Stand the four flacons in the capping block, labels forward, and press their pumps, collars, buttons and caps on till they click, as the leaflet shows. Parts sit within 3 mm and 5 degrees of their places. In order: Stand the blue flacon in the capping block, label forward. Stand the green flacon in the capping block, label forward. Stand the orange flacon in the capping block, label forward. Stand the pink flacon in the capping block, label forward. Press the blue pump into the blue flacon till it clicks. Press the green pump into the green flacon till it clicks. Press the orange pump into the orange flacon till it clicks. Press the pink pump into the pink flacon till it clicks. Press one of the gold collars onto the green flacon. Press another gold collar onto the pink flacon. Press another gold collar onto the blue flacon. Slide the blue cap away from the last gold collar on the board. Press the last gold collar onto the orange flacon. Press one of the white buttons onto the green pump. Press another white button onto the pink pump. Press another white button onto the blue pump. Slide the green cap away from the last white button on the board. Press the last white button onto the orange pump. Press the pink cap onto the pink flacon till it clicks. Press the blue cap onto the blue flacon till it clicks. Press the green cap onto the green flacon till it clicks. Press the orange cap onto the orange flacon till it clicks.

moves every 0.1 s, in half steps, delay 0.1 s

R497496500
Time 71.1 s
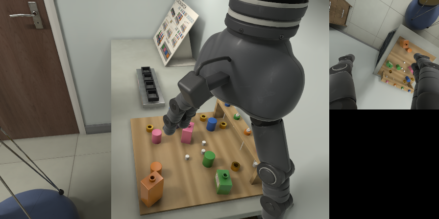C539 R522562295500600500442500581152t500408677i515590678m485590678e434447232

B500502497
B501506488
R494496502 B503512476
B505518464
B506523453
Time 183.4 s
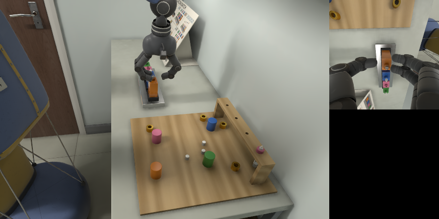C539 R500603418496599512400497492033t500472659i515527660m485527660e443491318

R541492408495530497500
R543492409495530497500e484502458
R543492412495528497500e484502464
R548492415495528497500e489506467
R555496417495528497500e495510473
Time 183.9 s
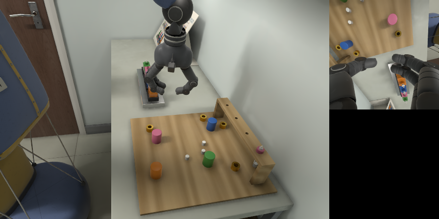C539 R512601392501600509402499519033t500471659i515528660m485527660e438492304

R562496422496526495500e501510480
R567496428497524497500e506512489
R574494435497524497500
R579494439496524495500
R582494442496522495500
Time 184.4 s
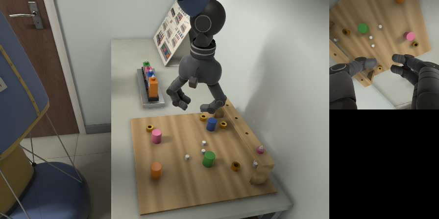C539 R531601371505600507409501542033t500471659i515528660m485527660e438495299

R583494446498522494500
R583494446498522494500e527520522
R584494445498522494500e529520527
R583494446498522494500e534524529
R583496446499520496500e536530529
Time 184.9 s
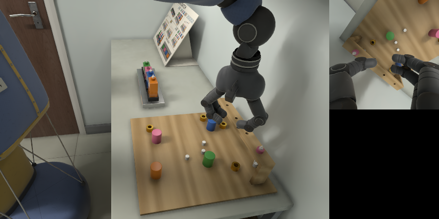C539 R554600355509600504420504560033t500471659i515528660m485527660e444499304

R574502451499518496500
R561508460499516496500
R544512475499512496500
R528514486497506497500
R514510495497502497500
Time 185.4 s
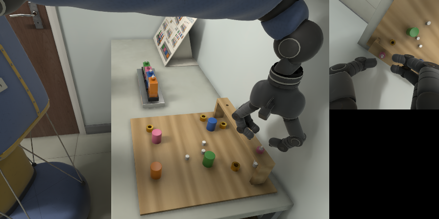C539 R571602343511599503430506571033t500471659i515528660m485527660e452507310

R504504502
R500502503
hold
R497500503
R497498503
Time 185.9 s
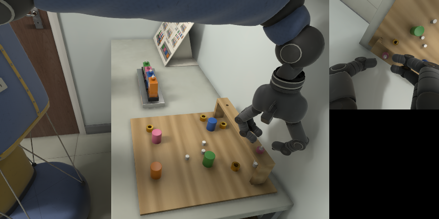C539 R573604342512599502430507571033t500471659i515528660m485527660e454508310

hold
hold
R497512500499502508500t500507500i500495500m500495500
R497528500496502517500
R500532503496502517500i500495500m500495500
R500520503498500510500t500503500i500495500m500495500
